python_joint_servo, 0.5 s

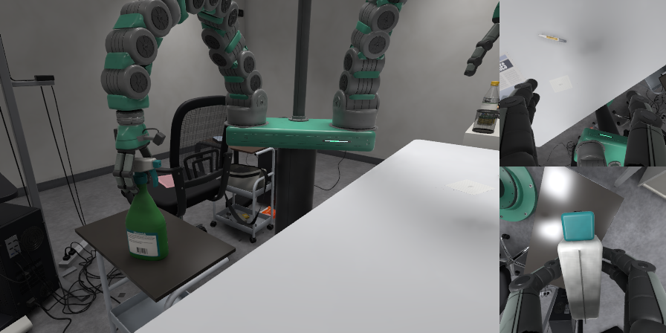R joints 31 14 -14 19 24 19 -18, 643 -384 820, 0 0 -100, 99 -11 0, 44, tips 0 -30 145, 12 30 147, -12 30 147. L joints 16 6 5 18 -9 29 85, 535 419 1087, 0 0 -100, 25 -97 0, 126, tips 0 75 145, 12 -74 147, -12 -74 147. Camera 1280 -12 1097, -94 -14 -32, -15 99 0
right.servo_j([0.535, 0.253, -0.243, 0.338, 0.410, 0.337, -0.308])
right.gripper.move(0.044)
right.move_thumb(0.000, -0.030, 0.145)
right.move_index(0.012, 0.030, 0.147)
right.move_middle(-0.012, 0.030, 0.147)
left.servo_j([0.288, 0.112, 0.083, 0.318, -0.154, 0.510, 1.489])
left.gripper.move(0.126)
left.move_thumb(0.000, 0.075, 0.145)
left.move_index(0.012, -0.074, 0.147)
left.move_middle(-0.012, -0.074, 0.147)

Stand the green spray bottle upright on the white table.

right.servo_j([0.533, 0.252, -0.243, 0.339, 0.411, 0.335, -0.309])
right.gripper.move(0.034)
right.move_thumb(0.000, -0.025, 0.146)
right.move_index(0.012, 0.025, 0.147)
right.move_middle(-0.012, 0.025, 0.147)
